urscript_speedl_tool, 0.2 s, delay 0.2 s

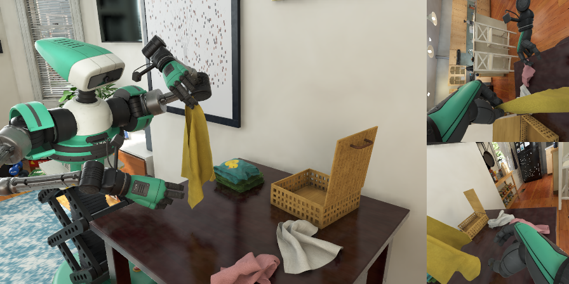R -128 414 837, 39 49 78, 87 6 -48, 35, tips 15 22 124, 24 72 125, 6 72 126, -10 40 67, -22 39 60. L -68 206 991, 64 76 4, -6 0 100, 0, tips 14 -39 125, 24 -49 125, 7 -50 125, -10 -43 56, -22 -42 51. Camera 1352, -1 32 95, 100 3 0

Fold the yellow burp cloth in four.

speedl(in_tool([0.064, 0.077, 0.076, 0.27, 0.08, -0.04]), a=5) # right
rq_move(162) # right
set_thumb([0.000, 0.000, 0.000]) # right
set_index([0.000, 0.000, 0.000]) # right
set_middle([0.000, 0.000, 0.000]) # right
set_ring([0.000, 0.000, 0.000]) # right
set_little([0.000, 0.000, 0.000]) # right
speedl(in_tool([0.000, 0.000, 0.000, 0.00, 0.00, 0.00]), a=5) # left
rq_move(255) # left
set_thumb([0.000, 0.000, 0.000]) # left
set_index([0.000, 0.000, 0.000]) # left
set_middle([0.000, 0.000, 0.000]) # left
set_ring([0.000, 0.000, 0.000]) # left
set_little([0.000, 0.000, 0.000]) # left
